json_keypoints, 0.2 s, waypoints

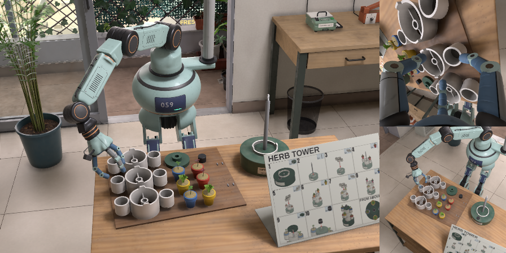R 592 -261 111, 22 46 -86, -77 -46 -45, 74, tips 0 -45 147, 39 23 146, -39 23 147. Base. Camera 2030 -200 1142, -85 12 -52, 16 99 -2
{"arm": {"points": [565.3, -317.2, 214.3, 628.0, -240.0, 132.3, 555.8, -282.9, 90.4], "thumb": [0.0, -44.8, 146.6], "index": [38.8, 22.7, 146.3], "middle": [-38.8, 22.6, 146.6]}, "base": [0.0, 0.0, 0.000]}

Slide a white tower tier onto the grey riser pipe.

{"arm": {"points": [573.8, -322.7, 196.2, 636.5, -245.5, 114.4, 564.2, -288.3, 72.4], "thumb": [0.0, -44.7, 147.0], "index": [38.5, 22.6, 146.2], "middle": [-38.5, 23.5, 146.4]}, "base": [0.0, -0.2, 0.000]}
